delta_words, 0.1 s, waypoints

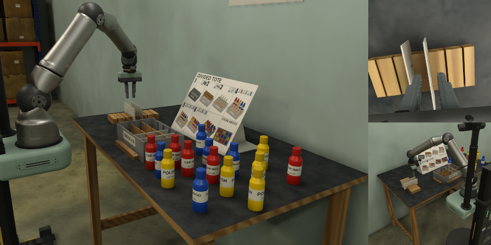R -268 344 1637, 0 100 0, -91 0 -42, 22. Base. Camera 482, 0 28 96, 100 -1 0

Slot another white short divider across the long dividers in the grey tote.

R left 12 down 30 away 32 ccw 3
